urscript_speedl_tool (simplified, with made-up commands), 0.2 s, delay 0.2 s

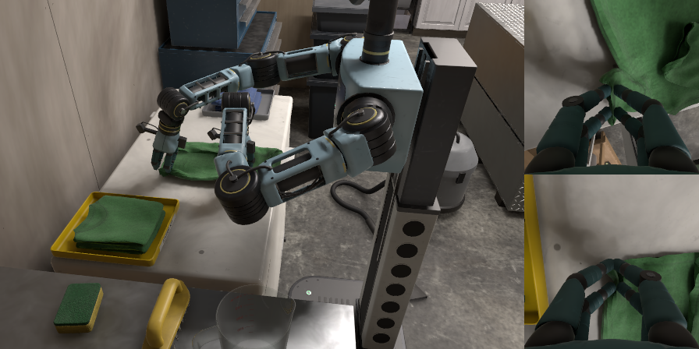R -289 722 1032, -26 96 3, 13 0 99, 0, tips 19 -2 131, 19 7 133, -19 15 130, -19 -1 130. L -57 699 964, 1 100 3, 46 -3 89, 0, tips 18 9 132, 19 -6 132, -19 -6 132, -19 10 132. Base. Camera 764, 1 59 81, 100 -1 0

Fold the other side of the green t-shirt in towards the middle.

right: speedl(in_tool([0.008, 0.034, -0.014, 0.00, 0.00, 0.00]), a=5)
right: rq_move(255)
right: set_thumb([0.000, 0.000, 0.000])
right: set_index([0.000, 0.000, 0.000])
right: set_middle([0.000, 0.000, 0.000])
right: set_ring([0.000, 0.000, 0.000])
left: speedl(in_tool([0.017, 0.066, -0.036, -0.09, 0.02, -0.45]), a=5)
left: rq_move(255)
left: set_thumb([0.000, 0.000, 0.000])
left: set_index([0.000, 0.000, 0.000])
left: set_middle([0.000, 0.000, 0.000])
left: set_ring([0.000, 0.000, 0.000])
set_base([0.000, 0.000, 0.00])
